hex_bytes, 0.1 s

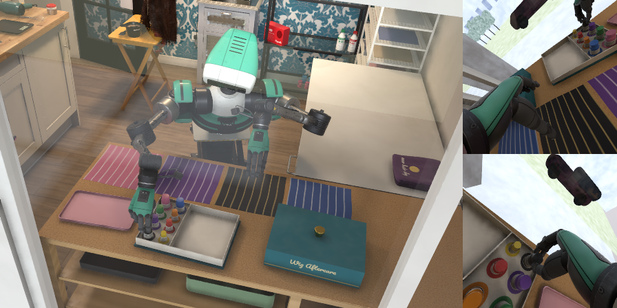R -209 1116 1087, 0 100 0, -14 0 -99, 19, tips 16 29 124, 24 62 125, 6 63 125, -10 43 56, -22 42 51. L 145 1017 1334, 0 100 0, 14 0 99, 96, tips 15 12 123, 21 -106 124, 4 -106 125, -13 -107 122, -28 -104 102. Base. Camera 1993, 4 59 81, 100 -7 0

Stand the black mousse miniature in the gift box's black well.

800800800800800800CB38027EF80080080F7F380080D800800800800800800800800800800800800800000800800800800800800800800800800800800800800800800800800
